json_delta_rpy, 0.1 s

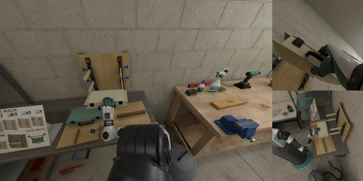R 322 -535 244, 36 -93 0, 0 -1 100, 50, tips 16 11 124, 21 75 126, 5 76 125, -12 76 122, -27 75 109. Base. Head -78 35. Camera 9 -94 707, 17 -79 -59, -98 -20 0

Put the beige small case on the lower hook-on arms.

{"arm": {"position": {"x": 0.0, "y": 0.4, "z": 0.2}, "grip": 0.36}}
